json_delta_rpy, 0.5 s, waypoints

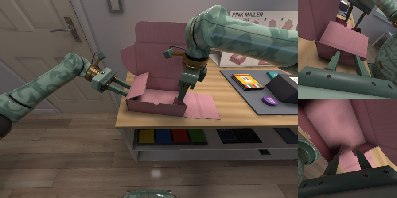R 501 -133 929, 4 0 -100, 93 -37 4, 53. L 528 96 916, -20 -88 -42, -97 13 18, 44. Base. Head 0 49. Camera 218 1 1207, 66 0 -75, 0 -100 0

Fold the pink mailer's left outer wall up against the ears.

{"right": {"position": {"x": 2.2, "y": -0.7, "z": -9.9}, "rotation": {"roll": -0.3, "pitch": -1.2, "yaw": -0.4}}, "left": {"position": {"x": 3.2, "y": -5.5, "z": 9.2}, "rotation": {"roll": 5.8, "pitch": 29.1, "yaw": 6.4}}, "base": {"forward": 0.0, "left": -0.1, "turn_left": 0.0}}
